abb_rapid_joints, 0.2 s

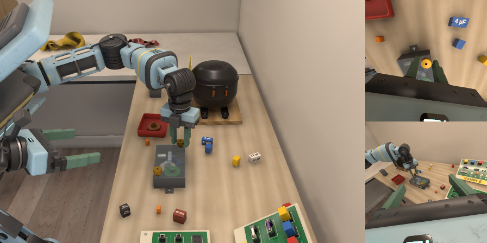R joints 102 55 -38 144 65 -62 -139, 444 -110 280, 66 69 -29, 73 -69 3, 110. L joints 134 37 -102 80 -79 87 117, 601 240 62, 0 -1 -100, 96 -27 0, 33. Torso joints 345. Base. Camera 761 -724 742, -13 84 -53, 99 15 -1
T_ROB_R: MoveAbsJ [101.6,55.2,-38.2,143.7,65.5,-62.4,-139.2], vmax, fine, tool0;
T_ROB_R: g_MoveTo 110.0;
T_ROB_L: MoveAbsJ [133.7,36.5,-102.2,80.1,-79.1,87.0,116.8], vmax, fine, tool0;
T_ROB_L: g_MoveTo 33.2;
Set_torso [344.5];
Set_base [0.0,0.0,0.0];

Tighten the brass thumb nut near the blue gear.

T_ROB_R: MoveAbsJ [101.8,55.2,-38.1,143.6,65.6,-62.5,-139.2], vmax, fine, tool0;
T_ROB_L: MoveAbsJ [135.8,36.3,-105.4,80.2,-77.2,85.2,142.9], vmax, fine, tool0;
Set_torso [343.7];
Set_base [0.1,0.2,0.0];
